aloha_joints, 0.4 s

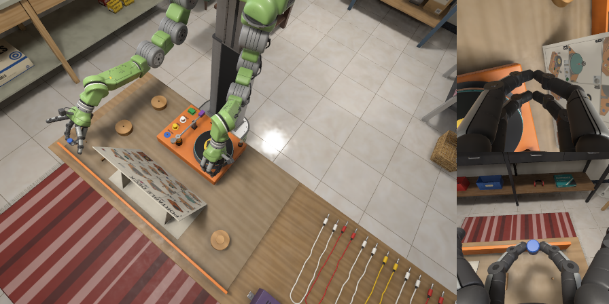R joints -5 33 38 37 156 62 -98, 850 -152 174, 82 -3 -57, -3 -100 0, 126, tips 18 -98 131, 18 104 128, -18 17 149, -18 -17 150. L joints 20 -6 70 63 134 128 -76, 570 377 140, 39 14 -91, 91 -20 36, 0, tips 19 7 146, 18 -6 146, -18 -7 146, -18 6 146. Torso joints 695. Base. Camera 873 589 1114, -39 -19 -90, -61 78 10
[0.356, -0.106, 1.229, 1.100, 2.346, 2.240, -1.331, 0.00, 0.019, 0.007, 0.146, 0.018, -0.006, 0.146, -0.018, -0.007, 0.146, -0.018, 0.006, 0.146, -0.093, 0.577, 0.668, 0.639, 2.718, 1.085, -1.712, 1.00, 0.018, -0.098, 0.131, 0.018, 0.104, 0.128, -0.018, 0.017, 0.149, -0.018, -0.017, 0.150, 0.695, 0.000, 0.000, 0.000]

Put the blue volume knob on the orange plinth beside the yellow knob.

[0.357, -0.106, 1.229, 1.099, 2.347, 2.241, -1.332, 0.00, 0.019, 0.005, 0.145, 0.018, -0.003, 0.145, -0.018, -0.002, 0.144, -0.018, 0.003, 0.144, -0.096, 0.618, 0.713, 0.629, 2.691, 1.179, -1.751, 1.00, 0.018, -0.098, 0.131, 0.018, 0.104, 0.127, -0.018, 0.007, 0.147, -0.018, -0.007, 0.147, 0.695, 0.000, 0.000, 0.000]
